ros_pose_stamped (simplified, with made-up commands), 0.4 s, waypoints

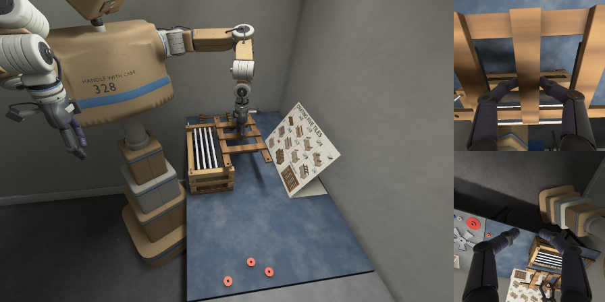R 388 -202 450, 0 0 -100, -97 23 0, 33, tips 0 -25 146, 0 24 146. L 374 376 212, 1 0 -100, 88 -48 0, 29, tips 0 22 145, 0 -24 146. Base. Camera 939 -161 821, -57 47 -68, 62 79 2
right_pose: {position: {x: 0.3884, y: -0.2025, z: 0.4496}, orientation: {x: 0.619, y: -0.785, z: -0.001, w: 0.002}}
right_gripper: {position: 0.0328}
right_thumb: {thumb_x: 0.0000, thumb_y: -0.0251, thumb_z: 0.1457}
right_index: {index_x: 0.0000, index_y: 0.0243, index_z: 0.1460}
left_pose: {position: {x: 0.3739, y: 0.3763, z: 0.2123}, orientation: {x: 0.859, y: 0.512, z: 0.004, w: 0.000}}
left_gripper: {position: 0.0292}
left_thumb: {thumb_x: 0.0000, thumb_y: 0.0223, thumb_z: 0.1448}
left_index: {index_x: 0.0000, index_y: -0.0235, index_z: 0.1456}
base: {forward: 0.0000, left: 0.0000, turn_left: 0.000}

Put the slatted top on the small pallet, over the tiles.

right_pose: {position: {x: 0.3886, y: -0.2024, z: 0.4497}, orientation: {x: 0.619, y: -0.786, z: -0.001, w: 0.001}}
right_gripper: {position: 0.0325}
right_thumb: {thumb_x: 0.0000, thumb_y: -0.0256, thumb_z: 0.1461}
right_index: {index_x: 0.0000, index_y: 0.0244, index_z: 0.1459}
left_pose: {position: {x: 0.2938, y: 0.2743, z: 0.2125}, orientation: {x: 0.859, y: 0.512, z: -0.001, w: 0.001}}
left_gripper: {position: 0.0143}
left_thumb: {thumb_x: 0.0000, thumb_y: -0.0029, thumb_z: 0.1332}
left_index: {index_x: 0.0000, index_y: 0.0145, index_z: 0.1268}
